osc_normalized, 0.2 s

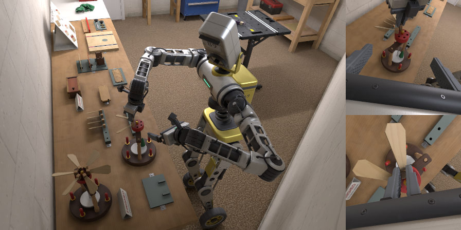R 498 25 252, 15 -19 -97, -61 -79 6, 11. L 404 217 337, 32 -82 -47, -93 -36 0, 110. Base. Camera 636 944 1101, -26 -70 -67, -95 31 5

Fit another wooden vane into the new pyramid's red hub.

[-0.001, 0.001, -0.031, 0.000, 0.000, 0.000, 1.00, 0.000, 0.000, 0.000, 0.000, 0.000, 0.000, -1.00, 0.000, 0.000, 0.000]
